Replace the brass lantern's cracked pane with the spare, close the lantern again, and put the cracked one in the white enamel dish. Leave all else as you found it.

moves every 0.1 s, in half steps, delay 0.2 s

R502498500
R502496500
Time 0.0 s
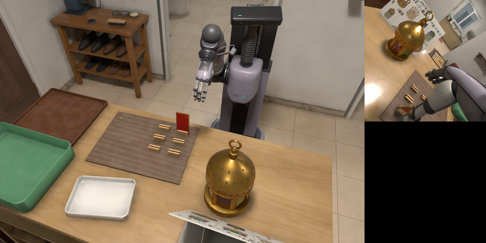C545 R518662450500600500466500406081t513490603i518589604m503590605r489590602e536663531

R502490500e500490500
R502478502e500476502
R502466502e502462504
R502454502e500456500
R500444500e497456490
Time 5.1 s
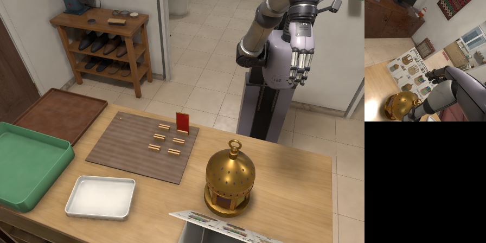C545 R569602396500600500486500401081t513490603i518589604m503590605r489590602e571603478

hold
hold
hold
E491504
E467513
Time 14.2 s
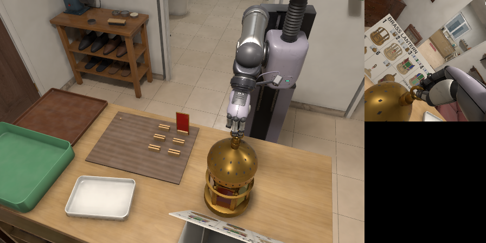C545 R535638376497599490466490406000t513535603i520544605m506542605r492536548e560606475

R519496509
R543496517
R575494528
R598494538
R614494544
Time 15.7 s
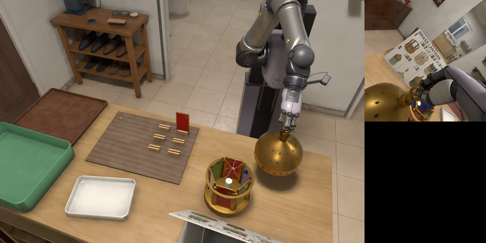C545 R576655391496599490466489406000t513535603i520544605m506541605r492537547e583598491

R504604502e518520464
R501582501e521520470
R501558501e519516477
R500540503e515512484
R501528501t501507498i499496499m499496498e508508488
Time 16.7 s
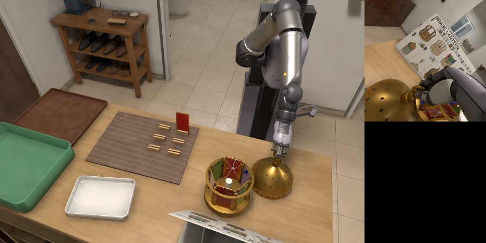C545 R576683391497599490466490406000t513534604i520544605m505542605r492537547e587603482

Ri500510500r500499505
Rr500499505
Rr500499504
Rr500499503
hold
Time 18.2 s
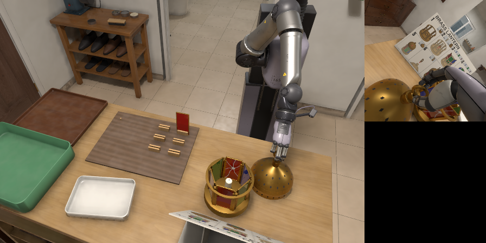C545 R576683391497599490466490406022t512522605i520557605m505556605r492534555e587603482

R501478501t500504499i500498499m500499499
R500456500t501510498i499495499m500496499r500500499
R493432501t501504499i500498500m500499500r500500501
R479428501t501509497i499496499m500496499r500500499
R453442500501500499500t500496501i500501501m500501501r500500501
R424466497504502499500
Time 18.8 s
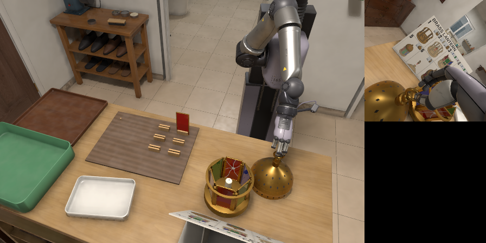C545 R575674391497599490466490406012t513529603i520553605m505554604r492534555e583601485

R397490495504502499500i501502501
R383510494507502499500
R377522494506502497500e403510481
R381526495506502497500e406514481
R401526496504502499500e421516486
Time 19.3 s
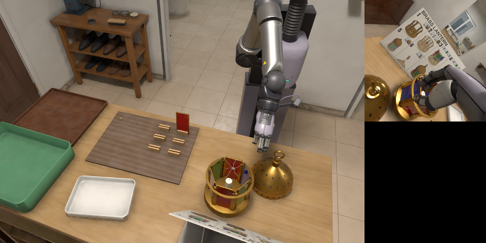C545 R555672390498600494465493406017t513525604i520554606m505555605r492534556e567600484

R425520498
R459512500
R482504501501500501500
hold
hold
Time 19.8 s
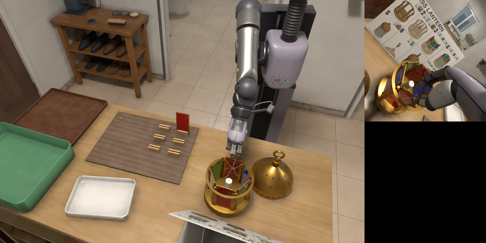C545 R539676390499600496465496407017t513524604i520554606m505555605r492534556e555602482

hold
hold
hold
R506498500
R506496500
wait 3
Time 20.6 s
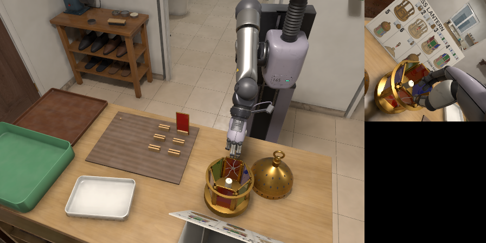C545 R540676390498600496465496407017t513524604i520554606m505555605r492534556e555602482

R501514501
R501530501
R501548501
R500554500
R500550500
R501540501
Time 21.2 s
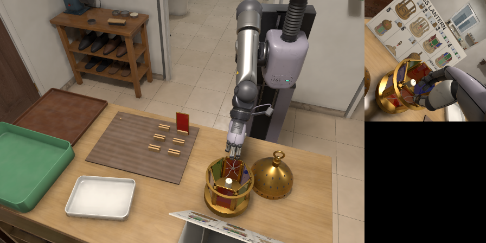C545 R540681390498600496465496406017t513524604i520554606m505555605r492534556e556604479

R501524501
hold
hold
Rt500504500i500495500m500496500
Rt500505500i500494500m500495500
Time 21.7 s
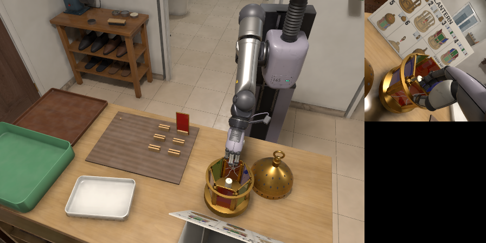C545 R539688390498600496465496406017t513524604i520554606m505555605r492534556e557605476

Ri500494500m500495500
Rt500505500i500493500m500495500
Rt500504500i500494500m500495500
Rt500504500i500494499m500495500
Rt500504500i499498499m500494500
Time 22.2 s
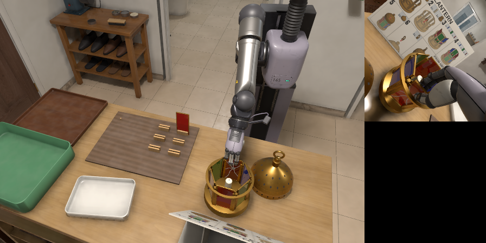C545 R539688390498600496465496406005t513530605i521547606m505548606r492534556e557605476

Rt500503499i499495499m500498499
Rt501510496i498492497m499496497r500500498
Rt502517493i497488496m499492495
Rt502519492i496487495m499491495r500500497
Ri496489495
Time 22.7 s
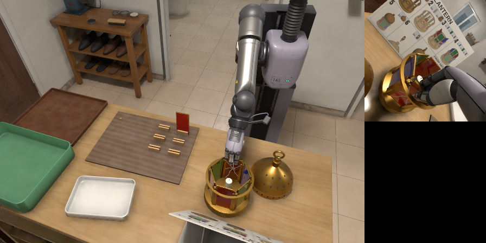C545 R539688390498600496465496407000t513533604i521544606m505545605r492534555e557605476

Rr500500498
R504492504r500500498
R504480504r500500498
R503458506
R503432506r500500498
R504410504
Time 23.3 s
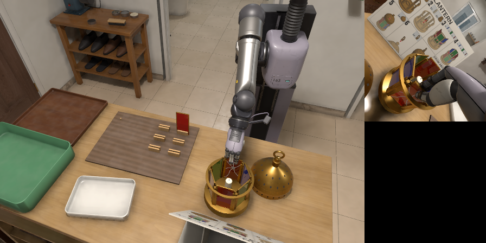C545 R539686390498600497465496407000t512533604i519543606m505544605r492534551e557605477

R504394504
R503386503r500501498
R503380503
R498390504
R495408507501498499500
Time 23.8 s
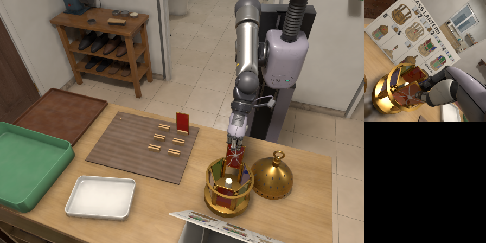C545 R539665390498600496465496407000t512532604i519543606m505544605r492535548e554601485

R477434519504498496500t503520491i499492496r500501499
R452458536507498493500
R424484554512500492500
R407506567516500491500e423514541
R398528572517500489500i498494497e419522539
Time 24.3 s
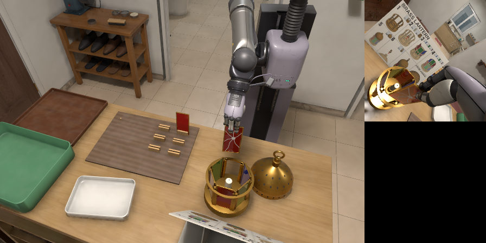C545 R533652395502600500465500406000t511532604i520541605m505545605r492536547e547600491

R397544574517498489500
R400554571517498489500
R402560571517498489500
R404562570517500489500
R404564570517500489500
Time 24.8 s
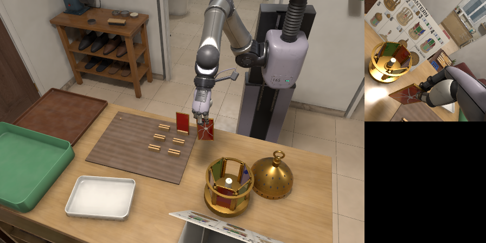C545 R511660410509599512467515407000t511532604i520541605m505545605r492536547e531606499

R402564568516500491500
R402564568516498491500
R401564570516498491500t505520491
R401562570517498489500
R404562570517500489500
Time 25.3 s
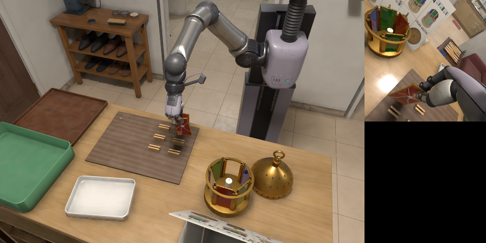C545 R490674425517596524469528409000t511532604i520541605m505545605r492536547e519614504

R407560567516500491500e453560500
R417554560514500492500e459556497
R432544550512498495500
R455530534510498496500
R478514518
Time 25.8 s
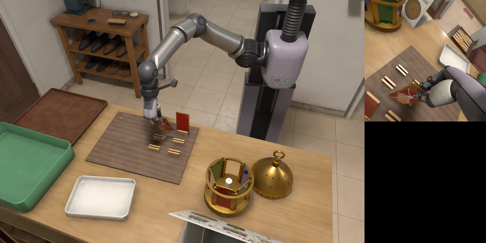C545 R471686439524591534472540413000t511532604i520541605m505545605r492536547e510626504

R495504507503500500500
R501498501
hold
hold
hold
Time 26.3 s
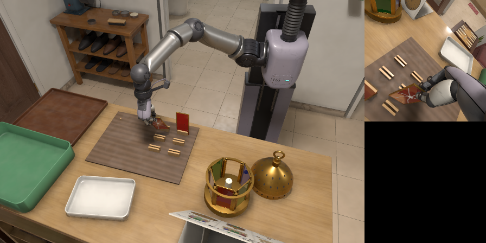C545 R468689441524590536473542414000t511532604i520541605m505545605r492536547e509628503

hold
R507500513503510506500t506521491i498494497
R510502526505520509500
R514504536508526512500
R513504537508526512500e529456514
R507506526505518509500e527464500
R504506513e519476491
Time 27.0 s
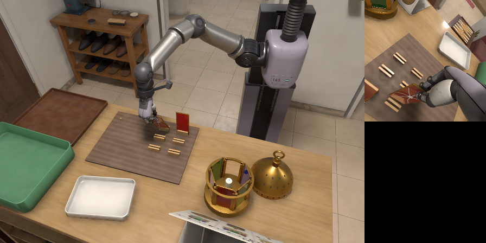C545 R469689445524590537462543418000t512532604i520541605m505545605r492536547e511623507

R501506501499504501500e510490490
R501504499496500501500e507492496
R505498506486500505500e518478511
R512492519474498507500e542450513
R516488532463500510500e568432505
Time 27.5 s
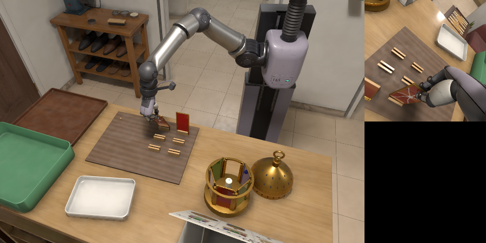C545 R470691447523591535456542421000t512532604i520541605m505545605r492536547e515618506

R517488542457500512500e579428495
R517492547457502515500e578438490
R515496549460502518500e565452491
R510498537473502514500e544472495
R505498520e521486497
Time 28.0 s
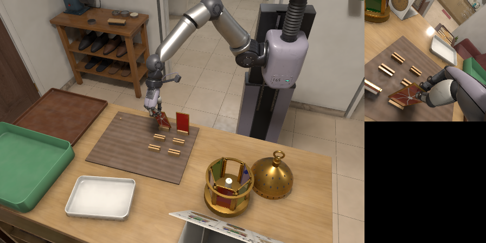C545 R473690454516598510454516413000t512532604i520542605m505545605r492536547e530605506

R503498506e506496497
Rt506521491i499495498e500500497
R503500500500500500500
hold
hold
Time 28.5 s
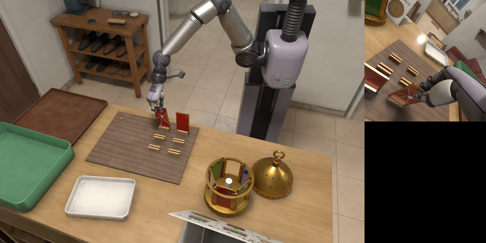C545 R473690457511599501453506412000t512532604i520542605m505545605r492536547e532603505

R511502500498500507500e510494496
R518508502497500514500e519490494
R525512504496500520500e526488493
R524514505498500518500e521490494
R515514505e512496492
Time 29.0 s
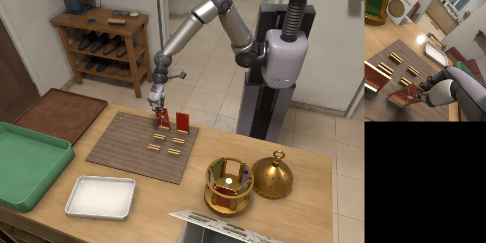C545 R475691457506600499453502412000t512532604i520542605m505545605r492536547e535602505

R508514503500500506500e502500493
R504510502e497502494
R503506500e497502497
Re497502497
hold
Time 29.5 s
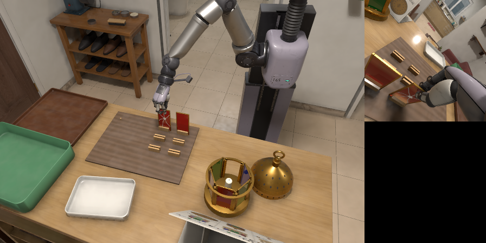C545 R477694458499600499453498412000t512532604i520542605m505545605r492536547e536601504

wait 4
R501500499
hold
hold
hold
R503498500
R503496500t504516494i498496499m499494497e506500489
Rt502506498i500499500m500498499e506500489
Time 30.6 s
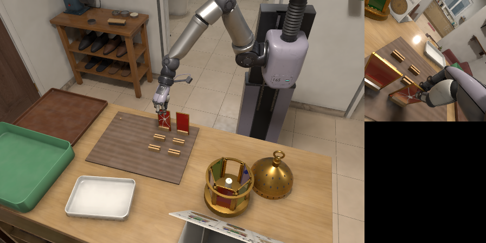C545 R477694458499600499453498412000t512532604i520542605m505545605r492536547e536601503

Rt500499500i500501500m500501500
Rt500497500i500501500m500502500
Rt500497500i500503501m500503500
Rt501497500i501508502m500504500
Rt501492500i501515500m500507500r500499504
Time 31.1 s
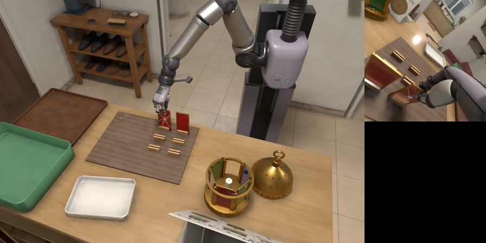C545 R477694458499600499453498412004t512528604i520542606m505547605r492536547e537601502

Rt500495500i499510499
Rt500498500i499508499r500500505
Ri499502499r500499505
Rr500499504
Rr500499503
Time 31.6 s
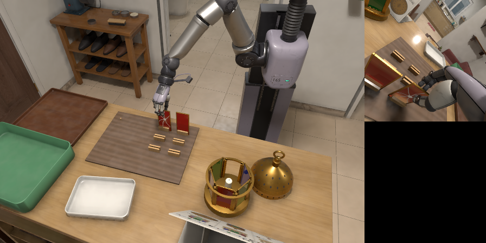C545 R477694458499600499453498412018t513524604i520556606m505554605r492535552e537601502

hold
hold
R501480501e518494481
R503462500e535490465
R507442499e554488453
R517438495500496500500e560490453
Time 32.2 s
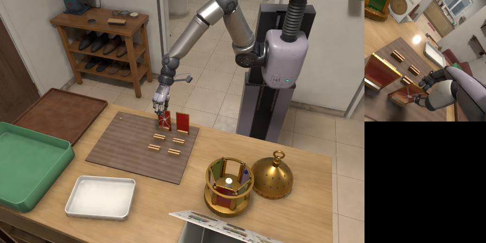C545 R476692458499600499453498412018t513524604i519555605m505554605r492534555e539601500

R534448490499490501500e561492454
R553466484499484501500e563496456
R574484477497480500500e568498456
R586492475497478500500e571502456
R582496476497478500500e565506459
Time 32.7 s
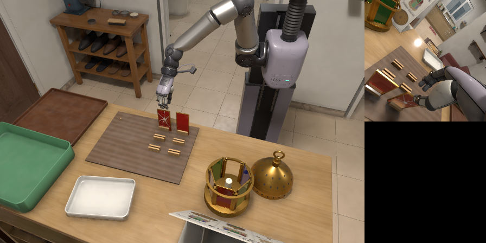C545 R484682456499600498459497409018t513524604i519555605m505554605r492534555e553599490

R564498481497482500500e552508465
R539500489e531508477
hold
hold
hold
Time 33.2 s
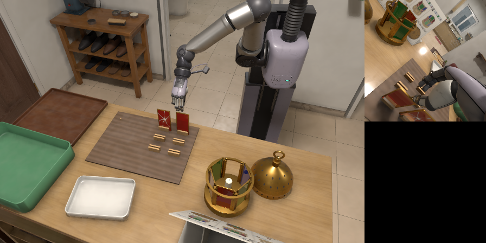C545 R496682452499600496470496405018t513524604i519555605m505554605r492534555e563600484

R507512507500496500500e498506489
R511526512501494501500e494512479
R510544510503494500500e483516475
R505554506e474514481
R503552503e469512487
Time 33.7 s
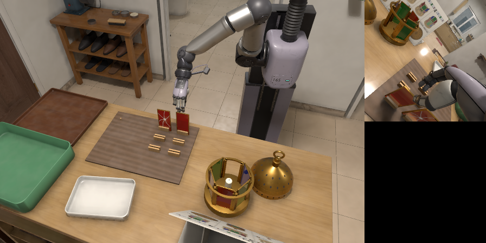C545 R497686453499600496472496404018t513524604i519555605m505554605r492534555e562601481

R503542503e473508492
R504524502e485506495
hold
hold
Rt500504500i500496500m500496500
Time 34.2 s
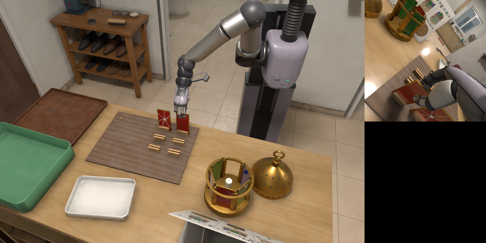C545 R497694454499600497473497404018t513524604i519555605m505554605r492534555e558603479

Rt500505500i500495500m500495500
Rm500495500
Rt500505500i500495500m500495500
Rt500504500i500495500m500495500
Rt500504500i500495500m500499500
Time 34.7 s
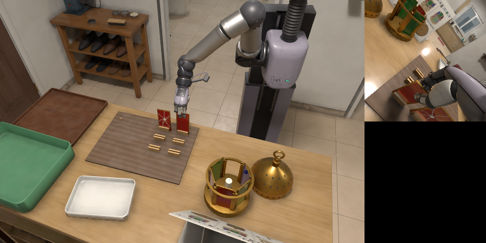C545 R497694454499600497473497404008t513529604i520550605m505549606r492534555e558603479

R503500500t500505500i500500499
Rt500505500i500501499m500501499
Rt500501499i500497499m500498499
Rt500504498i499493499m500495498r500500499
Rt501508497i499491498m500493498r500500497
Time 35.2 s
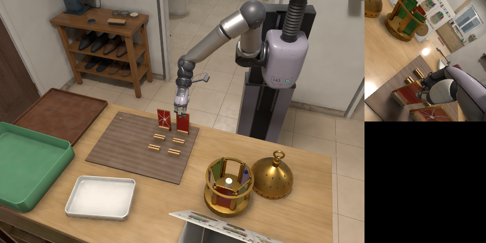C545 R497694454499600497473497404002t513534605i520549605m505549605r492534555e558603479

Rt501510496m500493497
Rm500495498
Rr500500498
Rr500500498
R503494503r500500498
R503486503
R501474501i498493497r500500498
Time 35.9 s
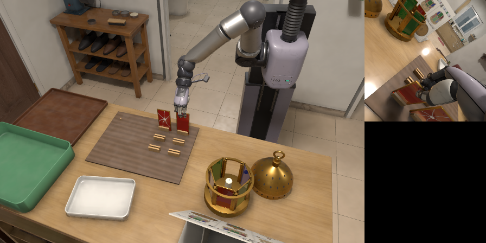C545 R497694454499600497473497404000t513534604i521546606m506546605r492534551e558603479

R501462501
R503454500
R503448500r500501498
R503450486491498502500
R503456462480496508500e511490515
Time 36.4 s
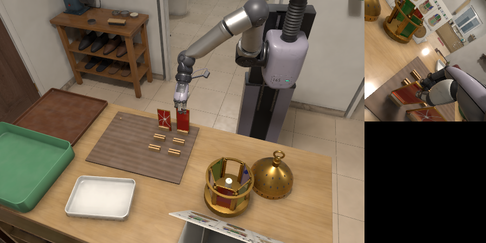C545 R497687454499600497473497404000t513534604i520545605m506546605r492534548e562602481

R504464434467496511500e507498499
R504468410460498513500t502511496r500501500e511508482
R504470393458504514500e514514474
R503472383461512514500e520516471
R506472377467520514500e529518470
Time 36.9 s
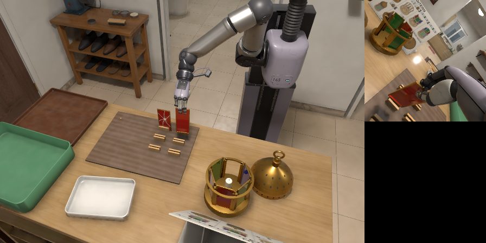C545 R497679439492597476475475406000t513534604i520545605m506546605r492536547e565602480

R508472373474526513500e537520469
R512468369481532509500
R517460368486534505500
R523446372490534504500e545518481
R529432378494530503500e524502500
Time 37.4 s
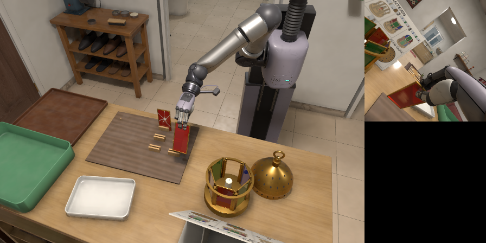C545 R498673412479590462462457418000t513534604i520545605m506546605r492536547e573606473

R535418391497522500500e489480526
R542408407500514500500e433458560
R551402423501504499500e366450591
R559396440503494497500
R569402460507486493500
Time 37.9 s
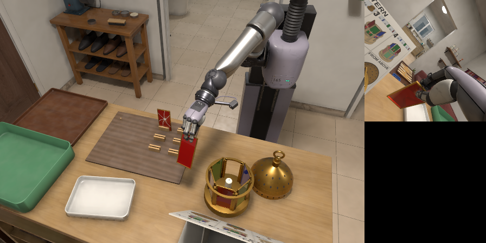C545 R505658389473590465450456425000t513534604i520545605m506546605r492536547e566602480

R580422478513482491500
R594454495523478487500
R602486507530476483500
R601514518535476482500e469514502
R595534524536480480500
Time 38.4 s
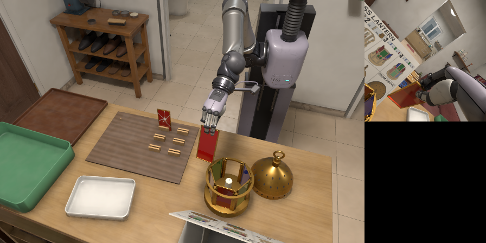C545 R522644385484595473457469415000t513534604i520545605m506546605r492536547e543602491

R584540523533484483500
R567536520527488486500
R546538515519492491500
R524544508t503511496i499495498
R511542503
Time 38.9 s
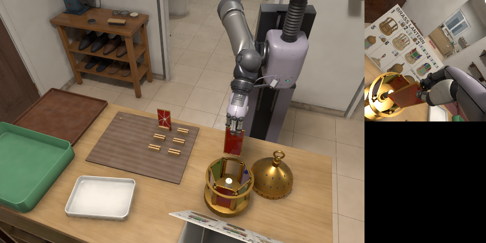C545 R538652390497600493465493407000t513534604i520545605m506546605r492536547e540604489

R504528502501500499500
hold
hold
hold
hold
